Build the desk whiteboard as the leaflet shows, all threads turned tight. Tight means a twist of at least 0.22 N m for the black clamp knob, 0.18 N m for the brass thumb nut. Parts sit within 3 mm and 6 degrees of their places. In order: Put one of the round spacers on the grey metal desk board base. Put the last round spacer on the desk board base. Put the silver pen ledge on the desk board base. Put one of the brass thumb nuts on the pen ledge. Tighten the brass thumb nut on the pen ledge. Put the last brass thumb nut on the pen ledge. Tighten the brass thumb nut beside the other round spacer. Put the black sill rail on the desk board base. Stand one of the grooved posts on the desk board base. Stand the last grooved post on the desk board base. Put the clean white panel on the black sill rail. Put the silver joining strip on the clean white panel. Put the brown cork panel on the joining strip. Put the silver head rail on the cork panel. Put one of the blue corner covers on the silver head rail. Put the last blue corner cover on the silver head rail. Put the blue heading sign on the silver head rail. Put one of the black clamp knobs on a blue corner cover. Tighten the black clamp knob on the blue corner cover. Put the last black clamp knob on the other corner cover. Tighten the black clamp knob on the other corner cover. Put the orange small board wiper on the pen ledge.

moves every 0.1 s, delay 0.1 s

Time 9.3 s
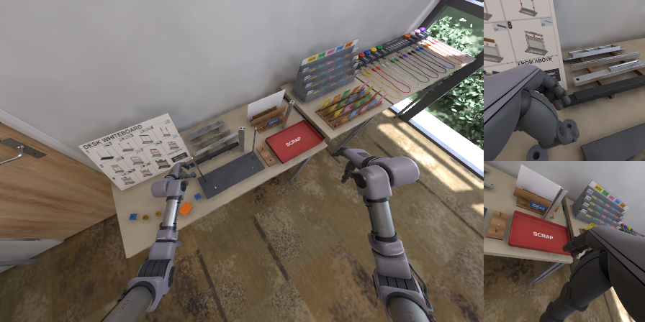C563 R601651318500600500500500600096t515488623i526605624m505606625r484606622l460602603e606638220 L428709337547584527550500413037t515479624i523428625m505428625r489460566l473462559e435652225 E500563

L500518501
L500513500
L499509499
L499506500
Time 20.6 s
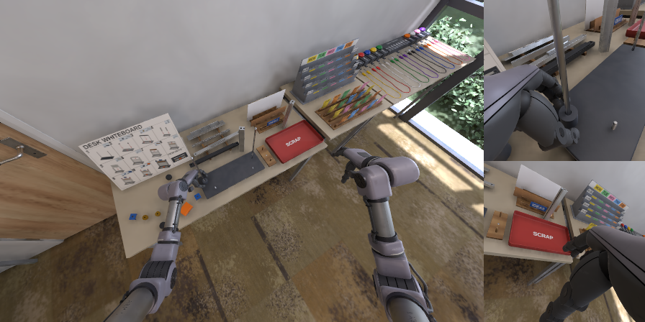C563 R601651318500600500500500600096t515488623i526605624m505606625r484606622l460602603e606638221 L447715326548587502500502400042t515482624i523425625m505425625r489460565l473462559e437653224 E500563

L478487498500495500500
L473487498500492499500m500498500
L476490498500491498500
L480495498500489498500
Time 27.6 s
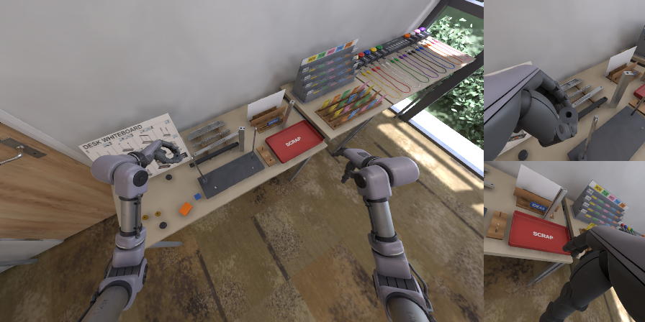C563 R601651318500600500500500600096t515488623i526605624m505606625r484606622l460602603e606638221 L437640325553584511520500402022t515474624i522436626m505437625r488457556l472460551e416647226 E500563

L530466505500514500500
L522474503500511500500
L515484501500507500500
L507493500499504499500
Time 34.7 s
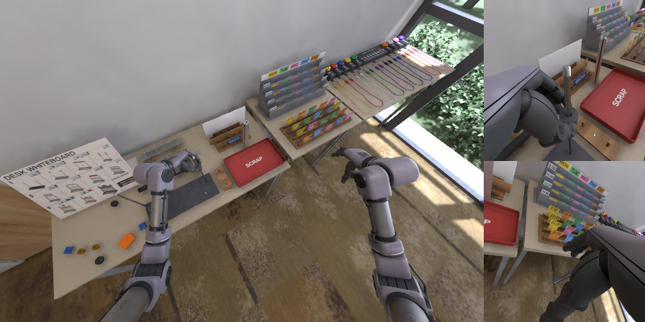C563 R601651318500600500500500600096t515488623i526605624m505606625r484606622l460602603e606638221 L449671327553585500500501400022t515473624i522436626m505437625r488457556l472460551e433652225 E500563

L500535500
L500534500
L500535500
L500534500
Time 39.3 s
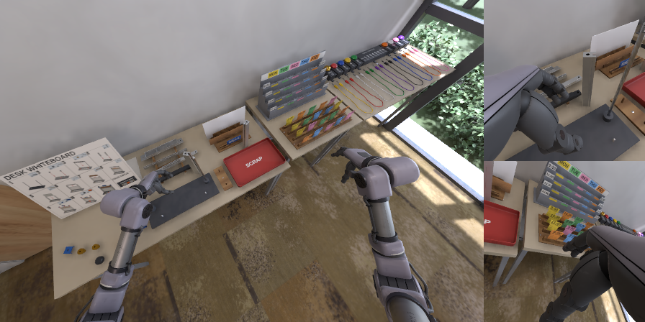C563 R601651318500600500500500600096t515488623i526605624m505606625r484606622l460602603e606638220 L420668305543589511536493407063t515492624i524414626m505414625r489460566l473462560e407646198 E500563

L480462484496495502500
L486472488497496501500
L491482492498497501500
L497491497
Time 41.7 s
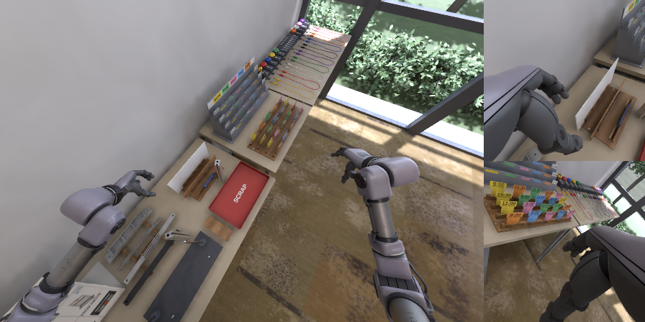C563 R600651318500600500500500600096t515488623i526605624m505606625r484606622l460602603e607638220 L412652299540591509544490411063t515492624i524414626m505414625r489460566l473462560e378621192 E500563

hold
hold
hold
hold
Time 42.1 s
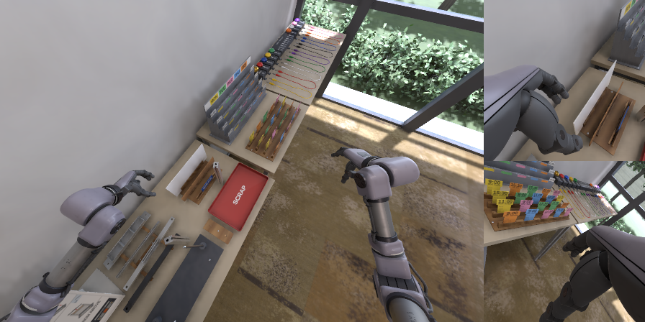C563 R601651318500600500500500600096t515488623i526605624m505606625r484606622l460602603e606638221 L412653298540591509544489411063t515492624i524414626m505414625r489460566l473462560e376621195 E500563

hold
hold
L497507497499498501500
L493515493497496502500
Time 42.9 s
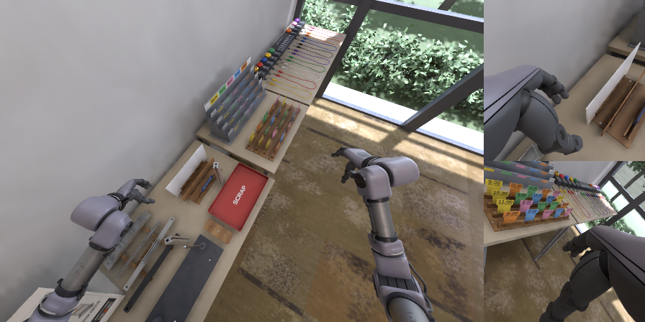C563 R601651318500600500500500600096t515488623i526605624m505606625r484606622l460602603e606638220 L405665292533594506556486419063t515492624i524414626m505414625r489460566l473462560e382627190 E500563

L472537476493489506500
L471535475493490505500
L469532474493490504500
L468529475494491503500
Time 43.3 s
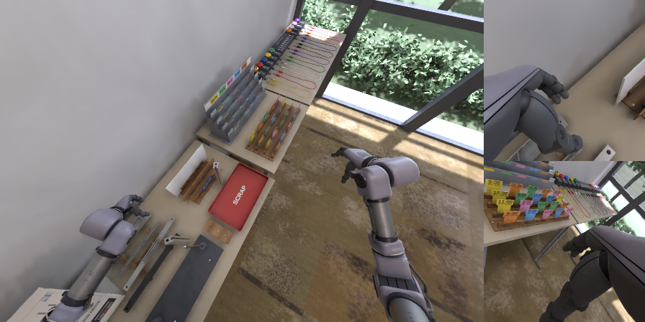C563 R601651318500600500500500600096t515488623i526605624m505606625r484606622l460602603e606638221 L392681281525597500570482431063t515492624i524414626m505414625r489460566l473462560e385628182 E500563

L467527473495492503500
L466525472495492503500
L465524472494492503500
L464524472494493503500
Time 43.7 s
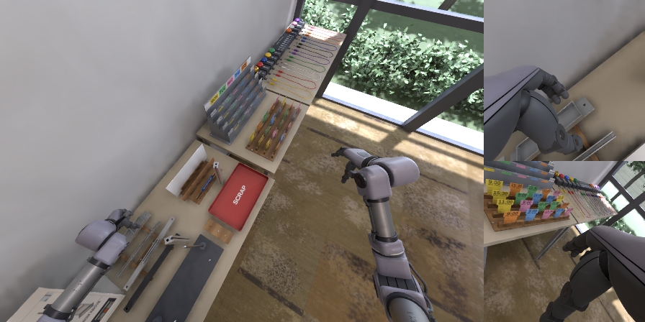C563 R601651318500600500500500600096t515488623i526605624m505606625r484606622l460602603e606638221 L377694268522597495579479443063t515492624i524414626m505414625r489460566l473462560e380619177 E500563

L466523472495493502500
L468521474496493502500
L476516480496495502500
L486510488497497501500
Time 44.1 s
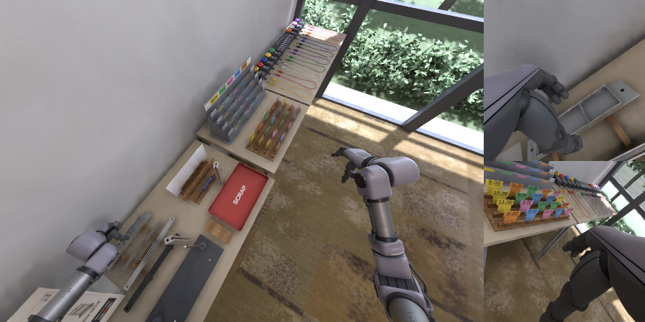C563 R601651318500600500500500600096t515488623i526605624m505606625r484606622l460602603e606638221 L363703257520598490585478453063t515492624i524414626m505414625r489460566l473462560e376613175 E500563

L493505495
hold
hold
hold
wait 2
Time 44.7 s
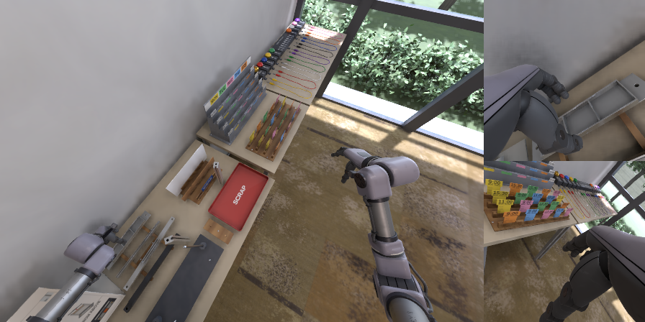C563 R601651318500600500500500600096t515488623i526605624m505606625r484606622l460602603e606638220 L360705254519597489586478455063t515492624i524414626m505414625r489460566l473462560e376613175 E500563

hold
L501500500
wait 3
L500508500
L500516500501500501500
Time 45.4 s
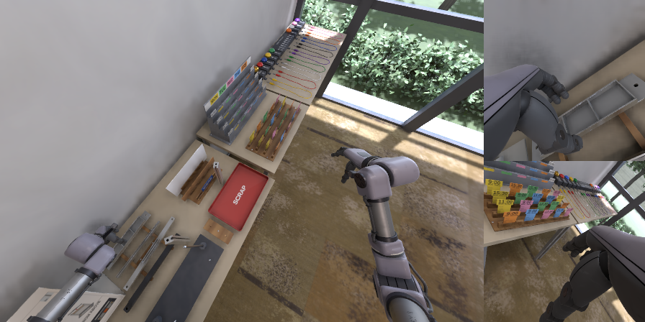C563 R601651318500600500500500600096t515488623i526605624m505606625r484606622l460602603e606638220 L360705254519597489586478455063t515492624i524414626m505414625r489460566l473462560e376614175 E500563

L501522500
L501524500
L500520500
L500514500
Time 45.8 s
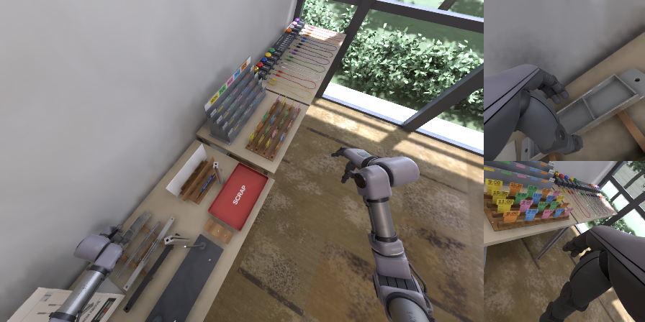C563 R601651318500600500500500600096t515488623i526605624m505606625r484606622l460602603e606638220 L360715254519598489586478454063t515492624i524414626m505414625r489460566l473462560e387627175 E500563

L500507500
hold
hold
Lt500497500i500501500m500502500
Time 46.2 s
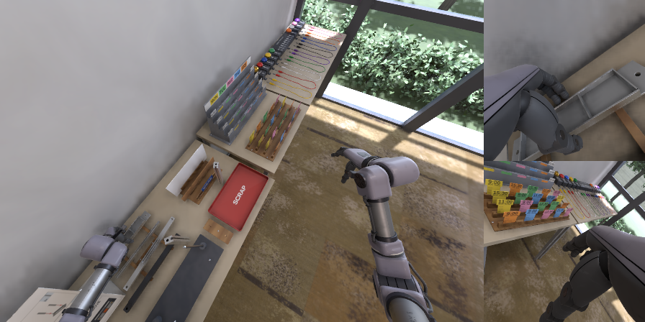C563 R601651318500600500500500600096t515488623i526605624m505606625r484606622l460602603e606638220 L361718255518598490586479454063t515492624i524414626m505414625r489460566l473462560e389629175 E500563

Lt500494500i500504500m500505500
Lt500494500m500505500
Lt500495500i500504500m500505500
Lt500496500i500505500m500505500
Lt500496500i500505500m500501500
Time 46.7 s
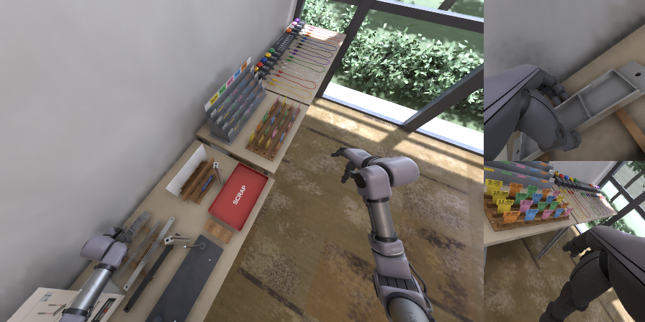C563 R601651318500600500500500600096t515488623i526605624m505606625r484606622l460602603e606638220 L361718255518598490586479454053t515486624i524419626m505419626r489460566l473462560e389629175 E500563

Lt501500500i500500499
Lt501489499i500504500m500505499r500500499l500500499
Lt501478496i499510499m500511497r500500497l500500497
Lt502471493i499514498m500515496
Lt502472494i499514498r500500497
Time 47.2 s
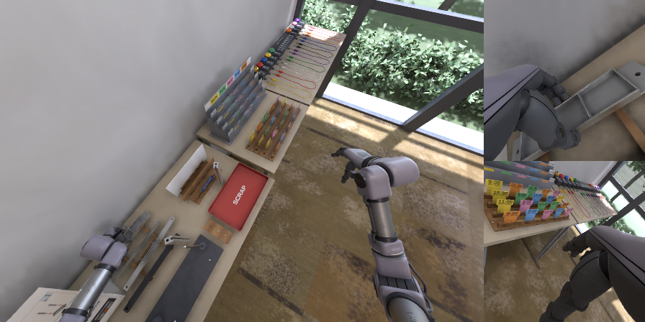C563 R601651318500600500500500600096t515488623i526605624m505606625r484606622l460602603e606638220 L360718255518598490586479454049t515484624i523420626m505420625r489460564l473462558e389629175 E500563

L500497500t502471493i499516497m500516496r500500497l500500498
L500492500l500500498
L499486500t503471493r500500497l500500498
L499482500i499514498l500500498
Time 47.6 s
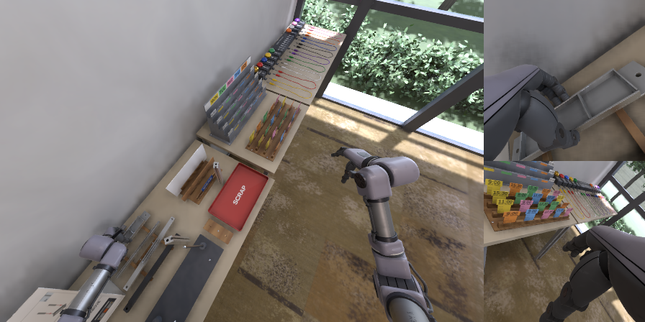C563 R601651318500600500500500600096t515488623i526605624m505606625r484606622l460602603e606638221 L361715254518598490586479454048t514484624i523421625m505421625r489460561l473462555e386625175 E500563

L500483500r500499497l500499498
L500488500
L500493500
Lr500499498l500499498
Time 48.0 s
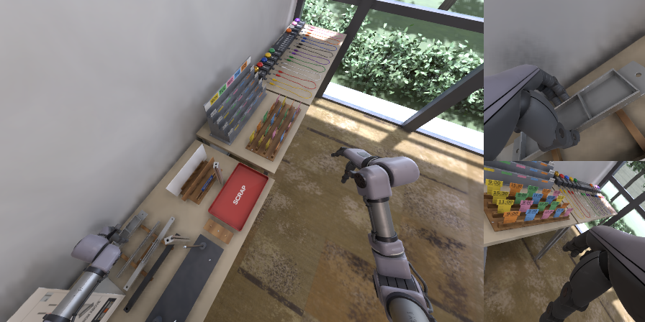C563 R601651318500600500500500600096t515488623i526605624m505606625r484606622l460602603e606638221 L360709254518598490586479454048t514484624i523421625m505421625r488459558l473461553e381619174 E500563

hold
hold
hold
L504495504500501500500
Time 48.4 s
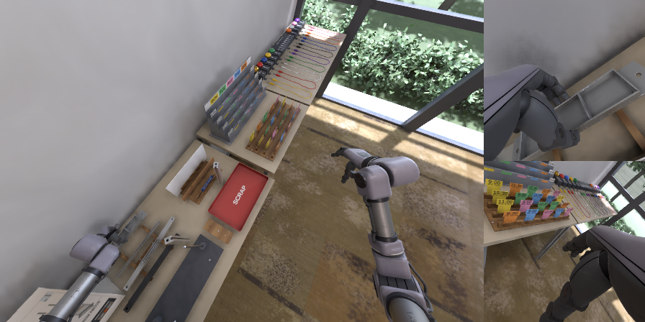C563 R601651318500600500500500600096t515488623i526605624m505606625r484606622l460602603e606638221 L360709254518598490586479454048t514484624i523421625m505421625r488458556l472460551e381619174 E500563

L509487510501502501500
L515477519501504501500
L520469525501505502500
L523464530502506502500
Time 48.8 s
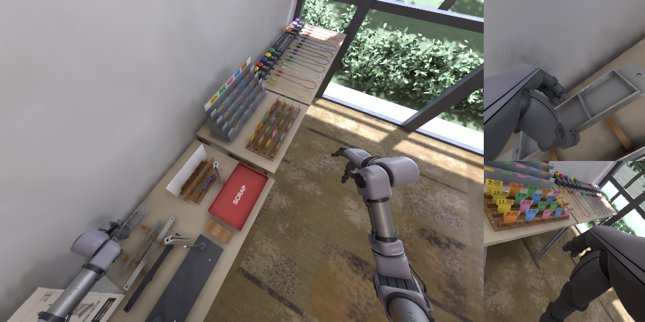C563 R601651318500600500500500600096t515488623i526605624m505606625r484606622l460602603e606638221 L365701260517598490585481450048t514484624i523421625m505421625r488458556l472460551e379618175 E500563

L524463531502506502500
L524463530502506502500
L525462531502507502500
L524464530502507502500
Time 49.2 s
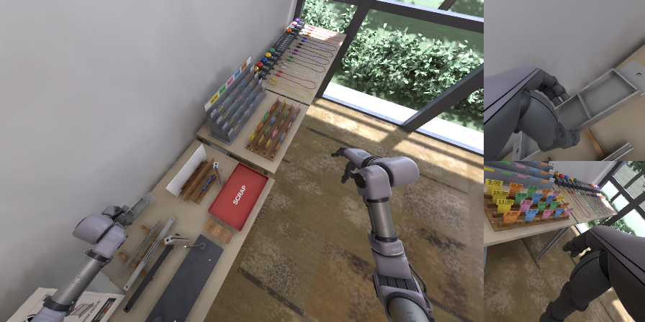C563 R601651318500600500500500600096t515488623i526605624m505606625r484606622l460602603e606638220 L376685274512599492580485442048t514484624i523421625m505421625r488458556l472460551e379620181 E500563

L525463531502506502500
L524463530502506502500
L524463530502506502500
L524464530502506502500
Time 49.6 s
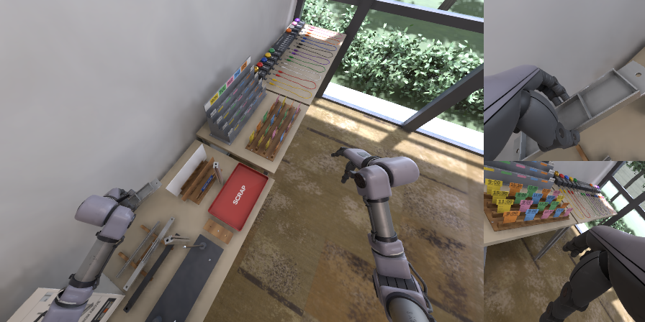C563 R601651318500600500500500600096t515488623i526605624m505606625r484606622l460602603e606638221 L386668287508600494575490434048t514484624i523421625m505421625r488458556l472460551e387632191 E500563

L524464530503506502500
L524464529503506502500t505471493r500499500l500499500
L522467526502506502500
L517475521501505501500
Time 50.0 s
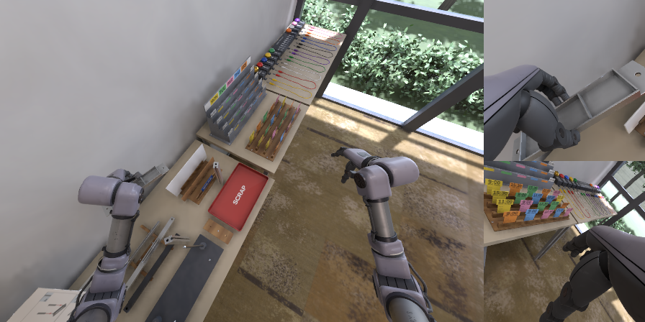C563 R601651318500600500500500600096t515488623i526605624m505606625r484606622l460602603e606638221 L397652300505600498569495427048t515484624i523421625m505421625r488457556l472460551e405645211 E500563

L510485513501503501500
L504492506
Lt501470493
hold
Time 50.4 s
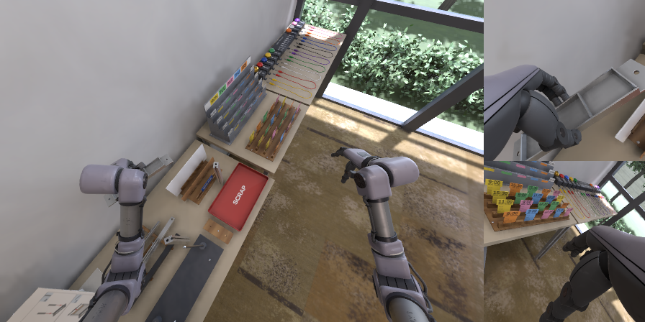C563 R601651318500600500500500600096t515488623i526605624m505606625r484606622l460602603e606638221 L401646305503600499566497425048t517484624i523421625m505421625r488457556l472460551e415648223 E500563

hold
hold
L500499500
R500495500e500495500 L500495500e500495500
R500487500e500487500 L500487500e500487500
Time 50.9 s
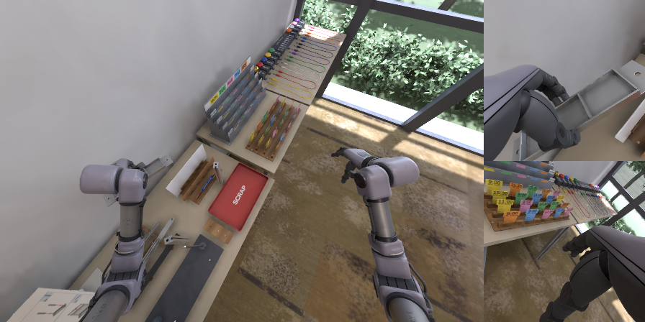C563 R601651318500600500500500600096t515488623i526605624m505606625r484606622l460602603e606638220 L401647305503600499566497425048t515484624i523421625m505421625r488457556l472460551e415648223 E500563

R500479500e501481500 L500479501e500481501
R500475500e501478501 L500475500e499478503
R500476501e501478502 L500476500e499478502
R500480500e500480500 L500480500e500480500
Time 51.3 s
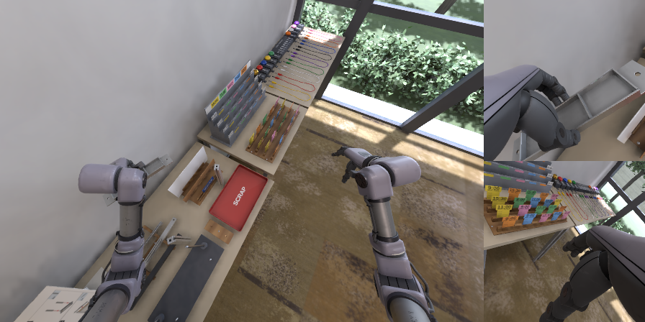C563 R601650318500600500500500600096t515488623i526605624m505606625r484606622l460602603e606638221 L401645305503600499566497425048t515484624i523421625m505421625r488457556l472460551e415647224 E500563

R500486500e498482498 L500485500e501481497
R500494500 Le501489496
hold
hold
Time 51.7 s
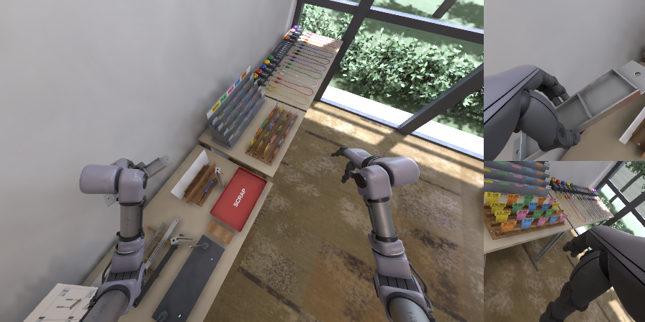C563 R601652318500600500500500600096t515488623i526605624m505606625r484606622l460602603e606638220 L401647305504600499566497425048t515484624i523421625m505421625r488457556l472460551e415648223 E500563

hold
hold
B499499501
B495495507
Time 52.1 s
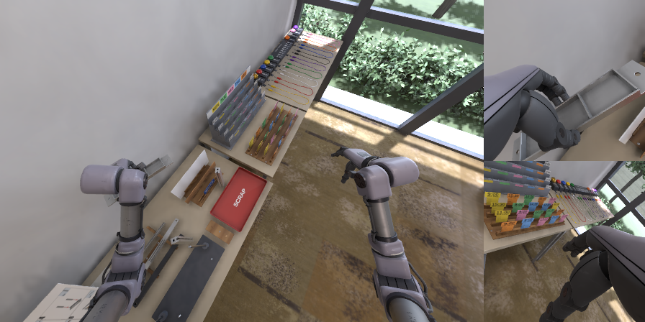C563 R601651318500600500500500600096t515488623i526605624m505606625r484606622l460602603e606638220 L401647305504600499566497425048t515484624i523421625m505421625r488457556l472460551e415648223 E500563

L500500500 B488487518
B480479530
B472471542
B466464551
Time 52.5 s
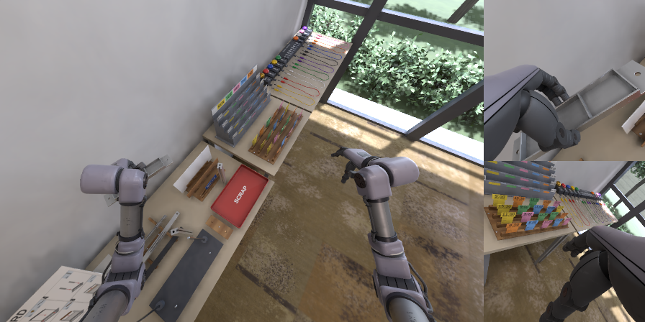C563 R601651318500600500500500600096t515488623i526605624m505606625r484606622l460602603e605638220 L400647306504600499566497425048t515484624i523421625m505421625r488457556l472460551e414648226 E500563

B462458558
B459454564
B457452567
R500500500 B457452567
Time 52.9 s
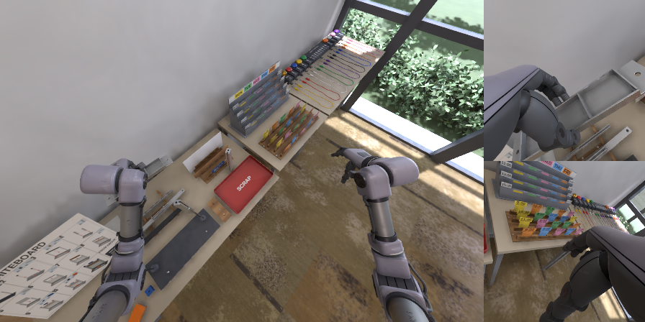C563 R601651318500600500500500600096t515488623i526605624m505606625r484606622l460602603e604638220 L401647305504600499566497425048t515484624i523421625m505421625r488457556l472460551e413648228 E500563

B459453564
B462457559
B465461555
B470468546
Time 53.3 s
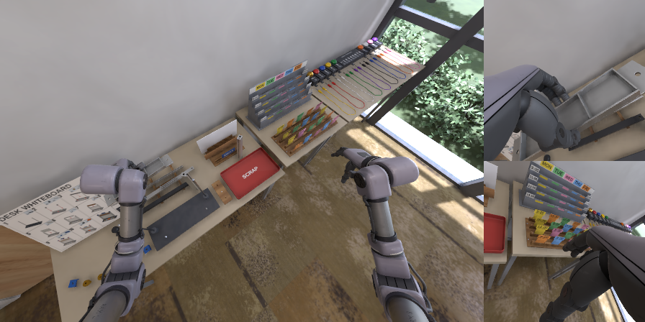C563 R601651318500600500500500600096t515488623i526605624m505606625r484606622l460602603e604638221 L401647305504600499566497425048t515484624i523421625m505421625r488457556l472460551e414648227 E500563

B477476535
B484483525
B492492512
hold
